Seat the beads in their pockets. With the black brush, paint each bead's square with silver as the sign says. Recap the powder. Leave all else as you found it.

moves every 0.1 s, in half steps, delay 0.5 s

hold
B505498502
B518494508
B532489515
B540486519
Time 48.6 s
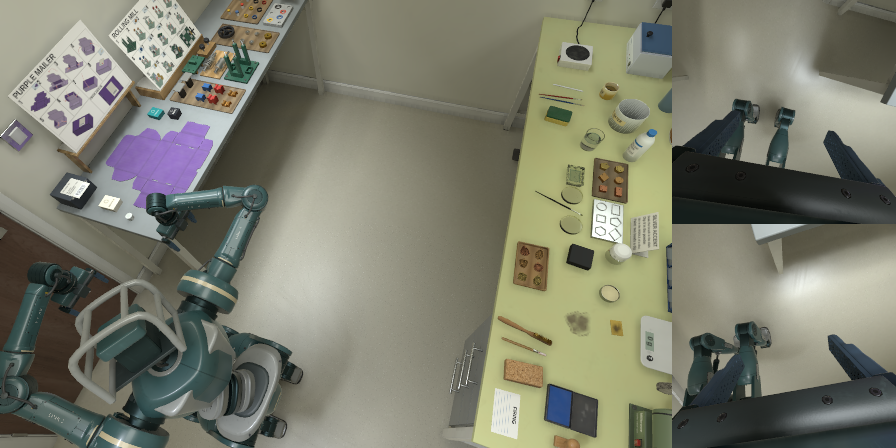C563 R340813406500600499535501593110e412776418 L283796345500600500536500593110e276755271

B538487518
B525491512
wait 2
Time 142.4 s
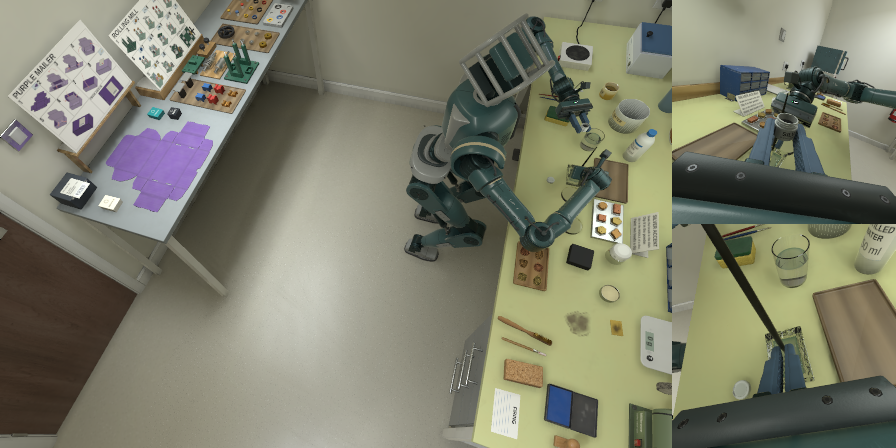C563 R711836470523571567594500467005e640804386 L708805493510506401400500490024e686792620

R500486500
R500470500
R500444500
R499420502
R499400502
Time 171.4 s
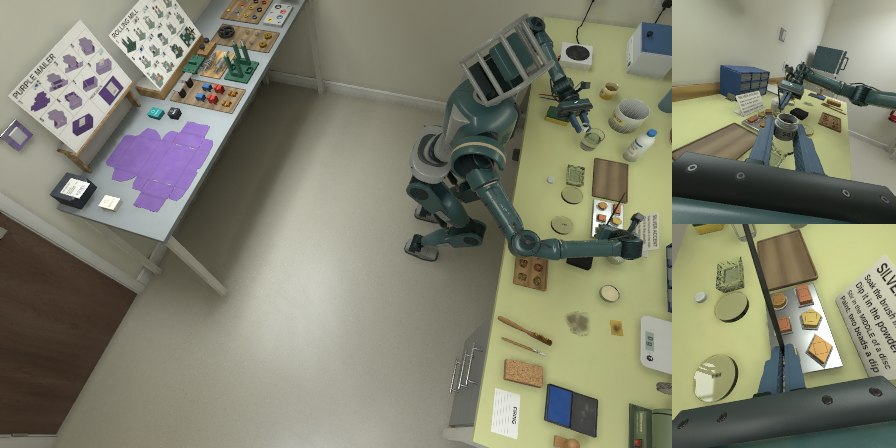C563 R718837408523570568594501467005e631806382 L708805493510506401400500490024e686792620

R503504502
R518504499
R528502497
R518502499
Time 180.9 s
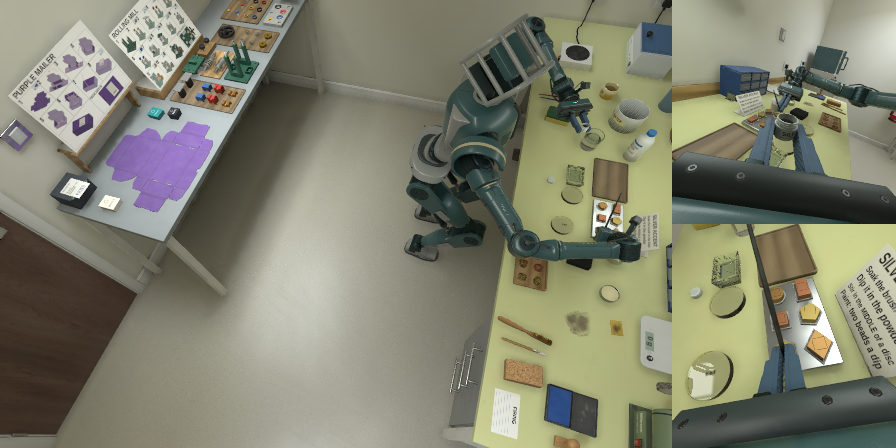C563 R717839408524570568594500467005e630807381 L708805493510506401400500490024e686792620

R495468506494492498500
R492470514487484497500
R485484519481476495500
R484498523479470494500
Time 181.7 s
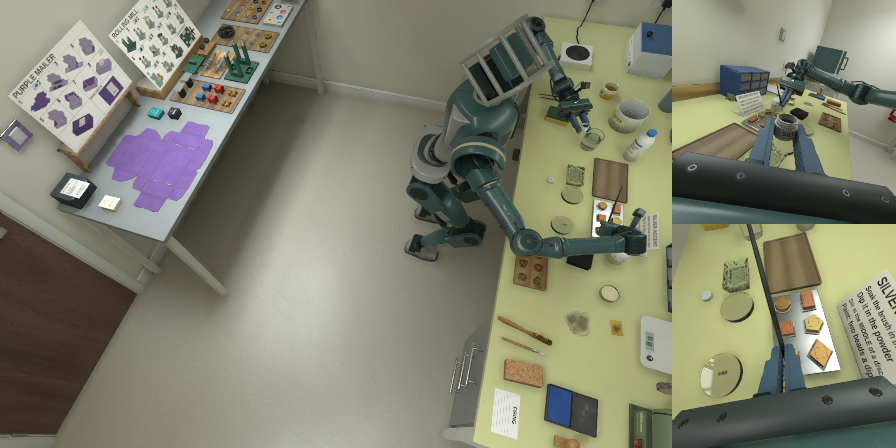C563 R715832410519574565597497475005e631803381 L708805493510506401400500490024e686792620

R484506523479470494500
R484506523479470494500
R483506525477472494500
R483504525477472494500
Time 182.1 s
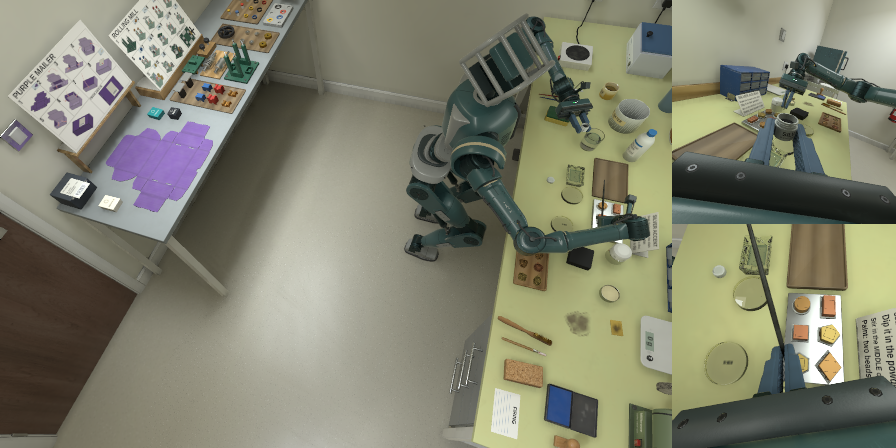C563 R712833416509583555599490499005e633801382 L708805492510506401400500490024e686792620

R483504525478470493500
R484506523479470494500
R484506523478470495500
R483506525478472495500
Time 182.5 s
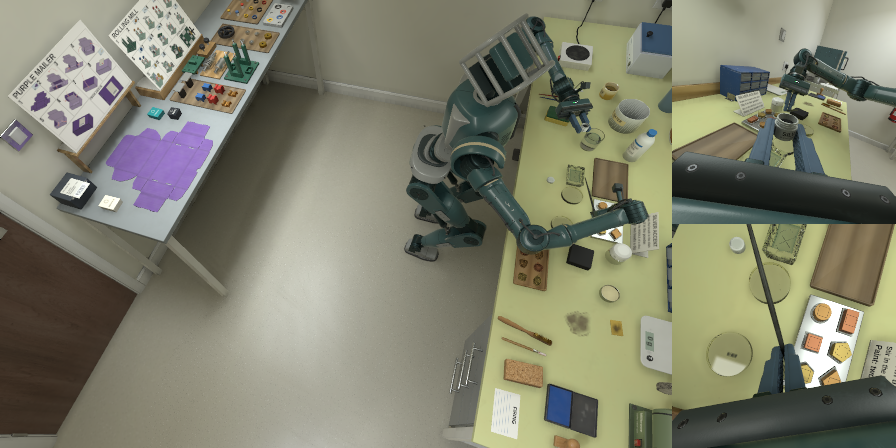C563 R708834421502591541596487524005e635800383 L708806492510506401400500490024e686792620

R483506528478472493500
R484504526478470493500
R483504525478470495500
R484508523480472497500
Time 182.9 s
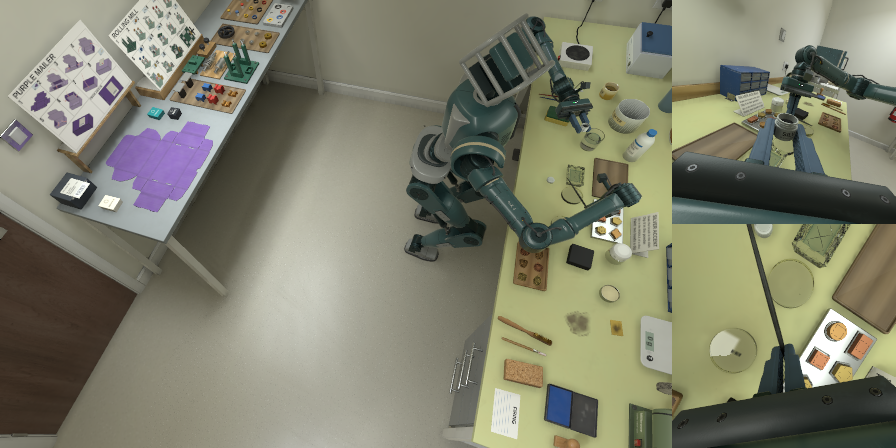C563 R704835426500597526588488547005e637798384 L708805492510506401400500490024e686792620

R487518520484478495500
R492528514488484496500
R497540508494492498500
R499544504
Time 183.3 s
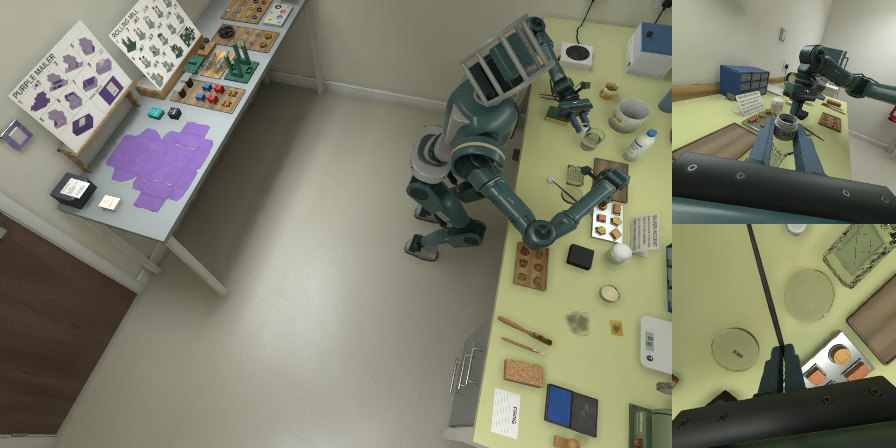C563 R701837432501600508574494567005e640797385 L708805493510506401400500490024e686792620

R499536502500500500500
R500524500
R501516498
R501514498
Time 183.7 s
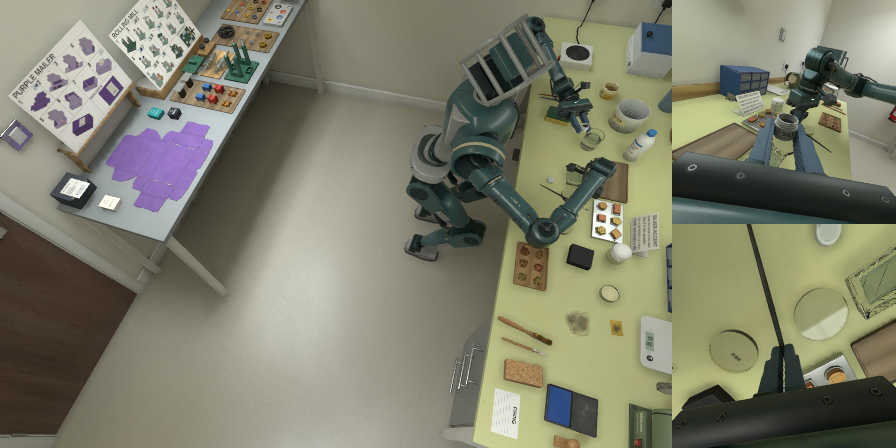C563 R698841435503600497563500578005e642799386 L708805493510506401400500490024e686792620

hold
hold
hold
R499500502500500500510
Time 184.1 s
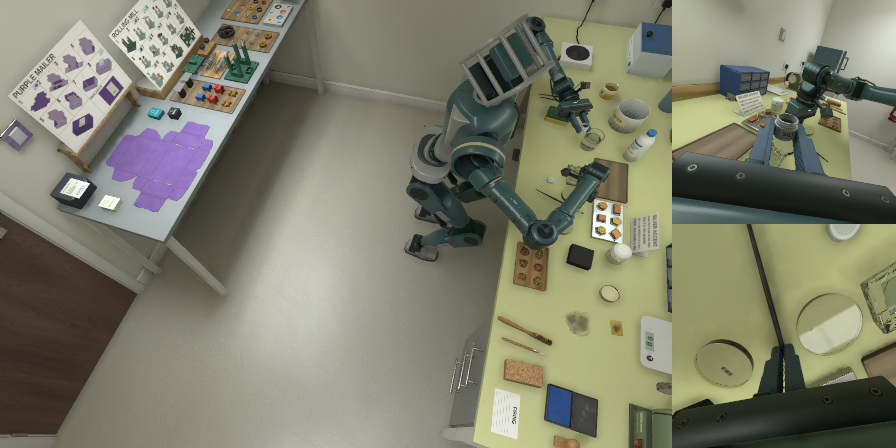C563 R698848436504600497563500578005e641802386 L708805493510506401400500490024e686792620

R500500500500500500509
hold
R500500500
R500494500
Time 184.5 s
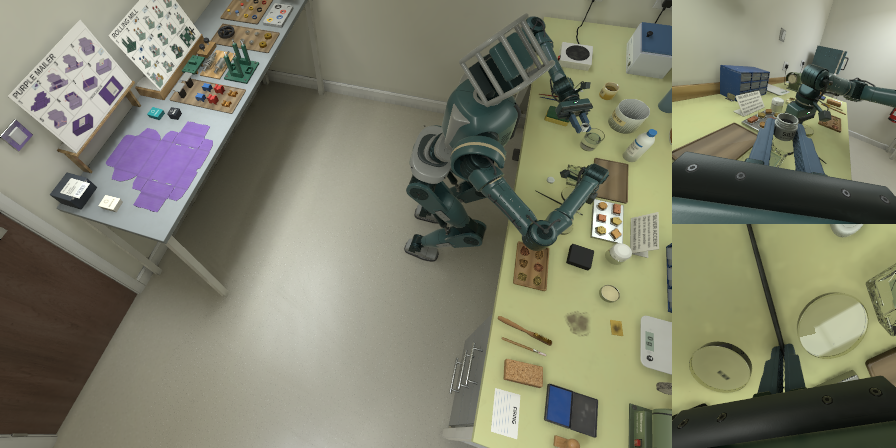C563 R698850436504600497563500578005e641802386 L708805493510506401400500490024e686792620

R500484500
R499468502497500498500
R495454503493500492500
R493458505488500486500
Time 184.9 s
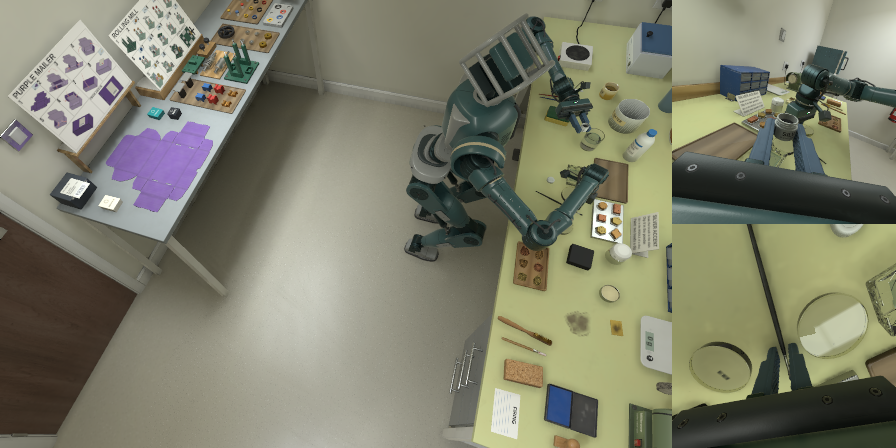C563 R698850436504600497563500578014e641802386 L708806493510506401400500490024e686792620

R492478507483500479500
R491494508479500475500
R490498510477500471500
R490498510478500473500
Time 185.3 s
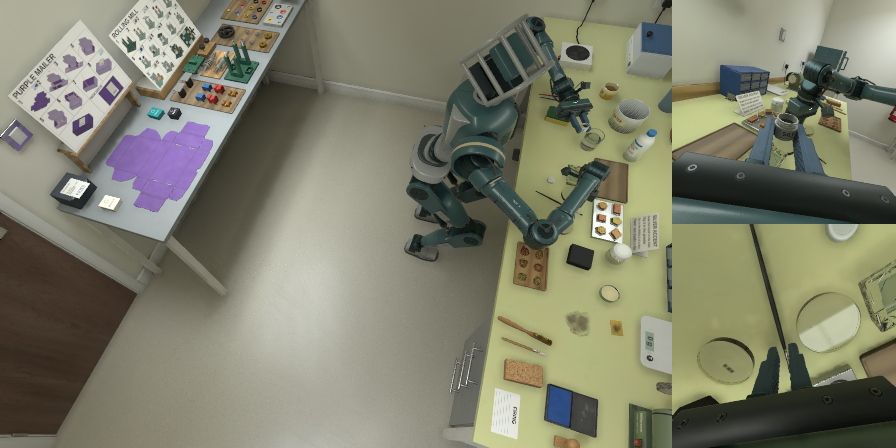C563 R698843436506600495563500578014e642799386 L708806493510506401400500490024e686792620

R490498510478502473500
R490498510477502474500e517488508
R490498510477500474500e521478512
R490496510478500473500e524472514
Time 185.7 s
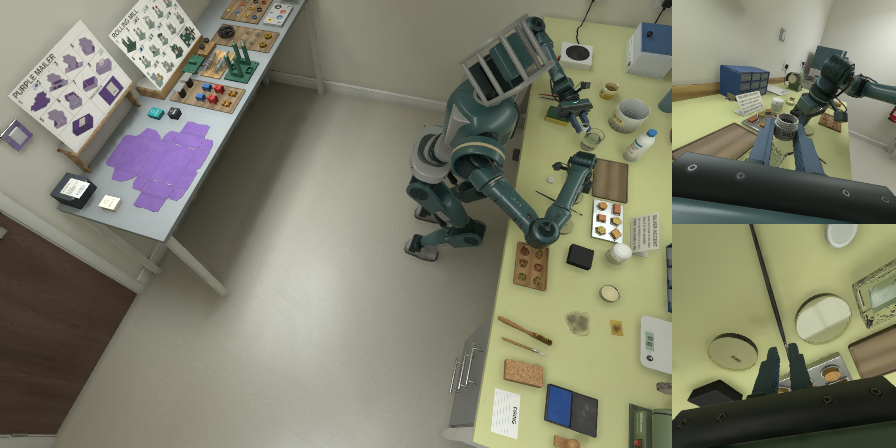C563 R696840438524595480563500578014e642798386 L708806493510506401400500490024e686792620

R490496510481500475500e528472522
R494496508487500482500e525472520
R496500505490500490500e519480515
R499500502494500495500
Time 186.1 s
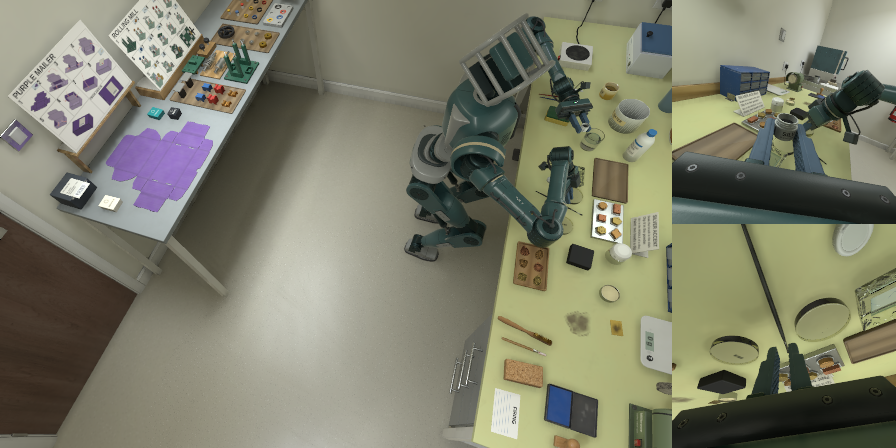C563 R693840440542584465563500577014e645795388 L708805493510506401400500490024e686792620

hold
hold
R504506495e497492495
R512512489e493486492
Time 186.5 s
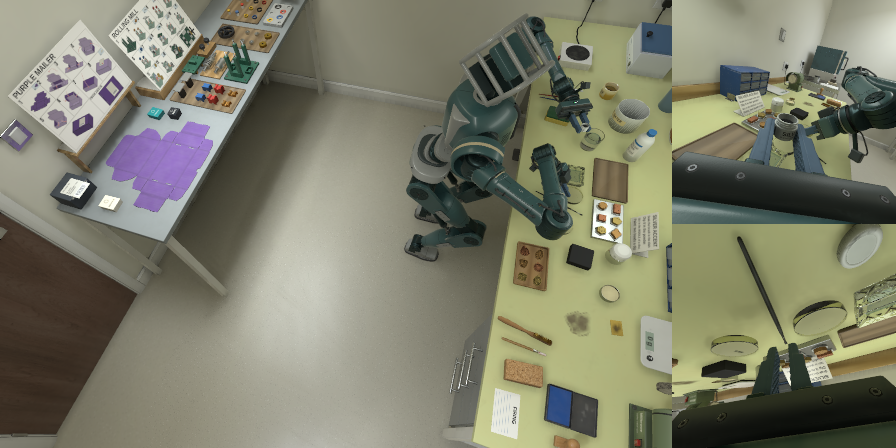C563 R692839441554572456563500577014e650790392 L708806493510506401400500490024e686792620

R522518479e491480493
R527522476
R521524481
R510526490
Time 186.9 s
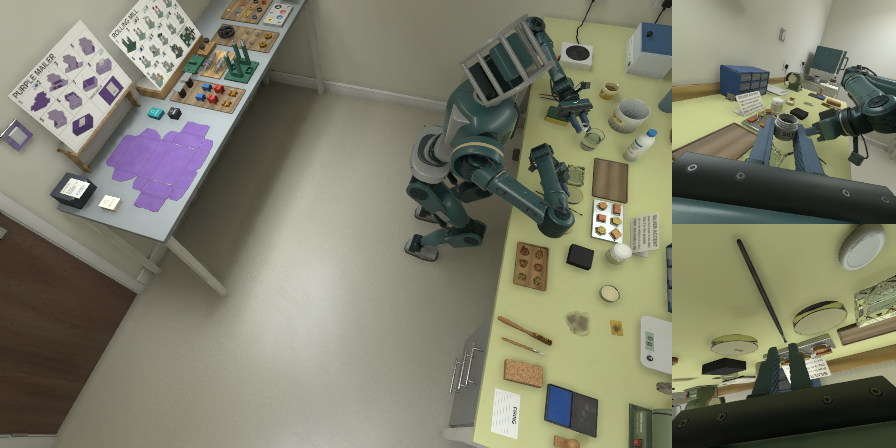C563 R692840441554571455563500577014e650789392 L708805493510506401400500490024e686792620

R504522495
R500516500
R500510500
hold
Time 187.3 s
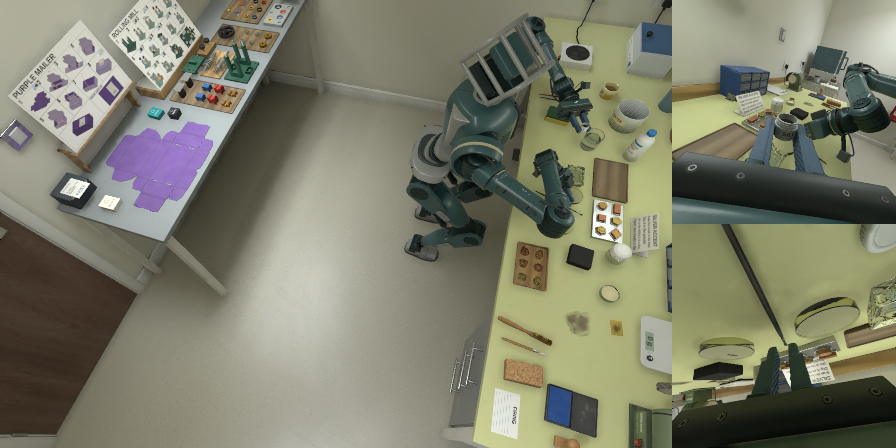C563 R697844437554571455563500577014e648788390 L708805493510506401400500490024e686792620

hold
hold
R500500500
R500504500
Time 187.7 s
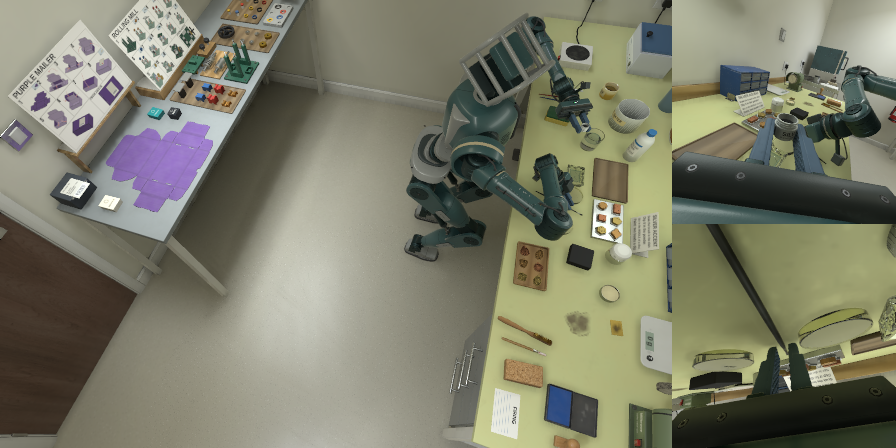C563 R697848436554571455563500577014e648790390 L708805492510506401400500490024e686792620

R500506500
R500506500
R500500500
hold
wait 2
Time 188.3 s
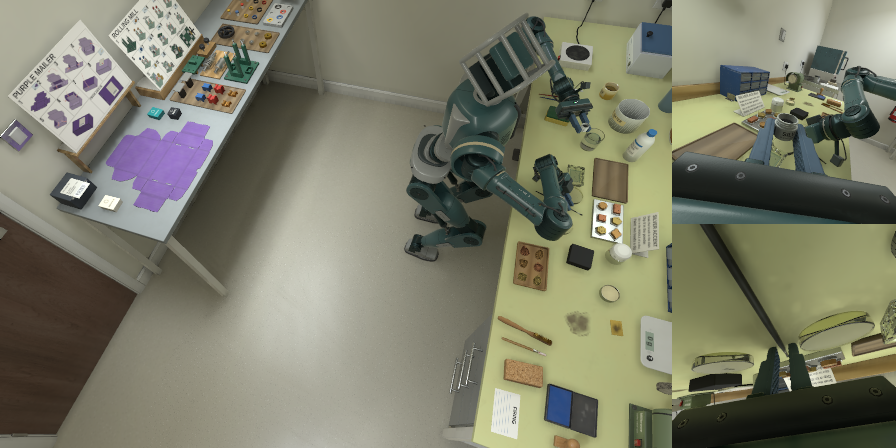C563 R697849436554571455563500577014e648790390 L708805493510506401400500490024e686791620

hold
hold
R500500500500500500487
hold
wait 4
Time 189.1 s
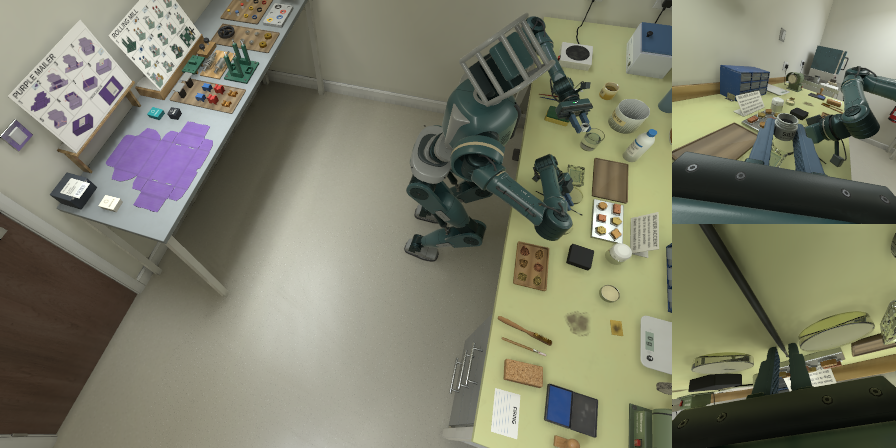C563 R697849436554571455563500577013e648790390 L708805493510506401400500490024e686792620

R500488500502500501500
R500472500505500507500
R500448500511502512500
R498434499516504515500
R494446498523510513500
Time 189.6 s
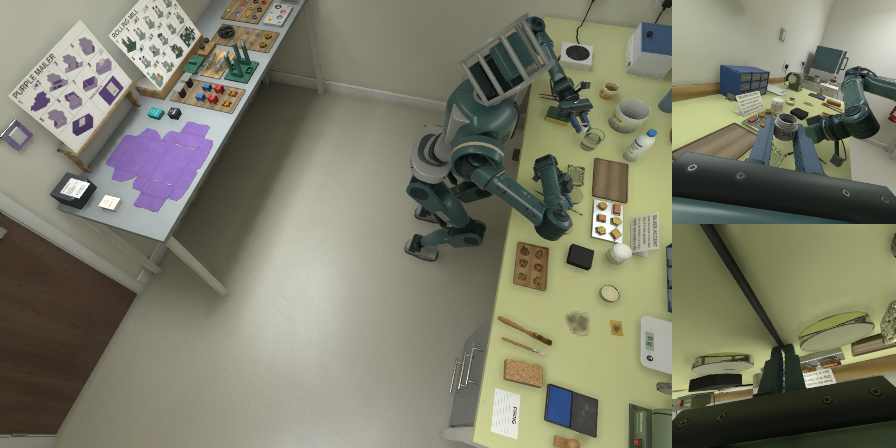C563 R697849436554571455563500577005e648790390 L708805493510506401400500490024e686791620

R491470498530516511500
R491486495531518509500
R492490494531520509500
R491492495529520508500e469498481
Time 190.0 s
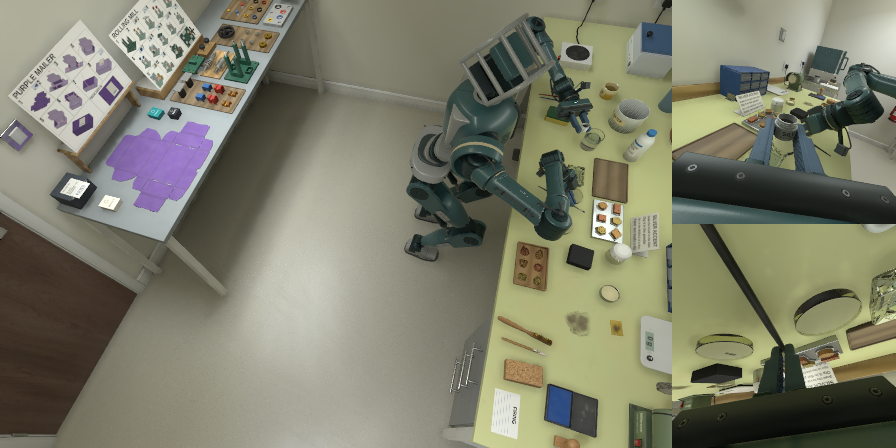C563 R697839436548578460565499576005e645785388 L708805493510506401400500490024e686791620

R491492493529520508500
R491492493529520508500
R491492493531520509500
R490490490529520508500
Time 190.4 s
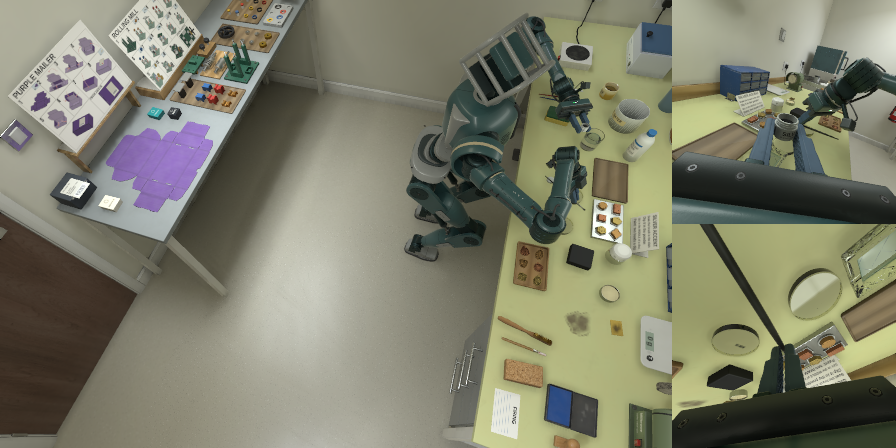C563 R695834435537589474575488566005e638784384 L708805492510506401400500490024e686792620

R492492488529520508500
R492494488532520508500
R490492487531520509500
R490492487529520508500
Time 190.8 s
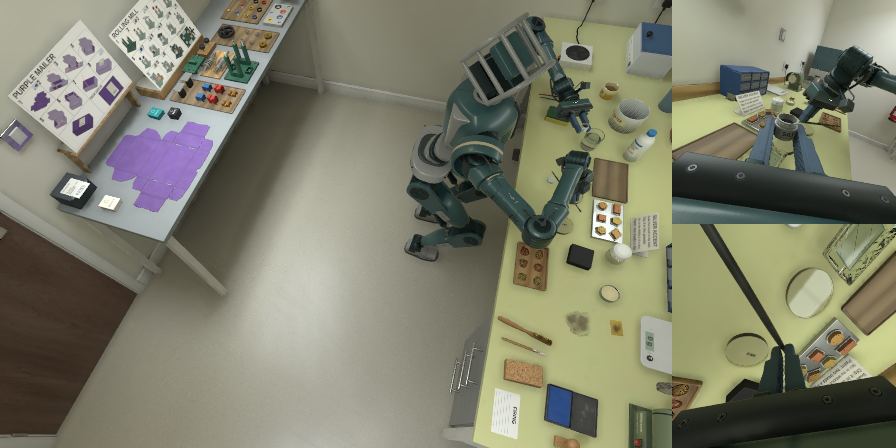C563 R693832434528595490585480549005e631784380 L708806493510506401400500490024e686791620

R490494487529520508500
R491496485531520509500
R491494485529520508500
R490496484529520508500
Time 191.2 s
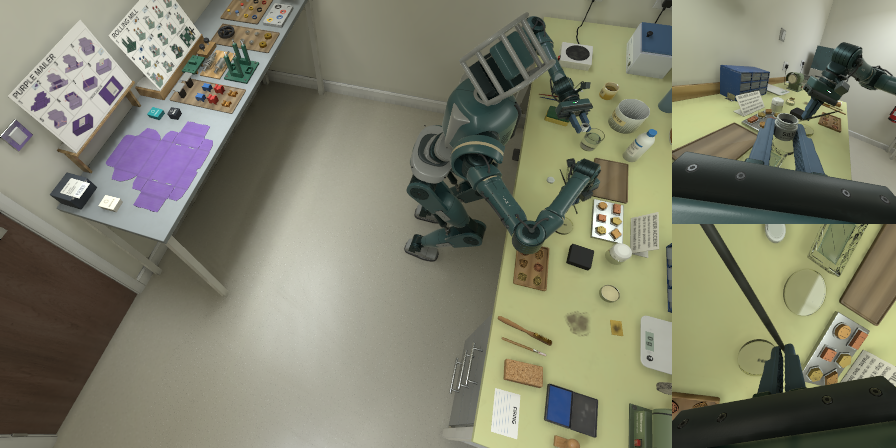C563 R691830431522597509592477530005e623786377 L708806492510506401400500490024e686791620

R490496484531520506500
R488498483532520508500
R489498481531520509500
R489498481531520509500
